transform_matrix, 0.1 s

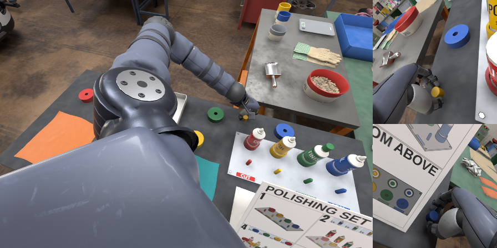R 529 -329 870, -7 8 -99, 71 70 0, 24, tips 15 27 124, 24 66 125, 6 67 125, -10 40 66, -22 39 59. L 509 335 869, 0 0 -100, -100 7 0, 24, tips 15 -28 124, 23 -67 125, 6 -67 125, -10 -40 66, -21 -39 59. Base. Head 65 58. Camera 79 62 1498, 22 48 -85, 91 -42 0
right matrix: -0.698 0.712 -0.073 0.529 0.708 0.702 0.081 -0.329 0.108 0.005 -0.994 0.870; gripper: 0.024; thumb: 0.015 0.027 0.124; index: 0.024 0.066 0.125; middle: 0.006 0.067 0.125; ring: -0.010 0.040 0.066; little: -0.022 0.039 0.059
left matrix: -0.070 -0.998 0.002 0.509 -0.998 0.070 -0.002 0.335 0.002 -0.003 -1.000 0.869; gripper: 0.024; thumb: 0.015 -0.028 0.124; index: 0.023 -0.067 0.125; middle: 0.006 -0.067 0.125; ring: -0.010 -0.040 0.066; little: -0.021 -0.039 0.059
base: 0.000 0.000 0.000
head: 1.135 1.013

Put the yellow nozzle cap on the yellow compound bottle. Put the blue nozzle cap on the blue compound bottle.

right matrix: -0.698 0.712 -0.072 0.529 0.708 0.702 0.080 -0.329 0.108 0.005 -0.994 0.870; gripper: 0.019; thumb: 0.015 0.030 0.124; index: 0.024 0.063 0.125; middle: 0.006 0.063 0.125; little: -0.021 0.039 0.059
left matrix: -0.071 -0.998 0.003 0.509 -0.998 0.071 -0.002 0.335 0.002 -0.003 -1.000 0.869; gripper: 0.019; thumb: 0.015 -0.031 0.124; index: 0.023 -0.063 0.125; middle: 0.006 -0.064 0.125; little: -0.021 -0.039 0.060
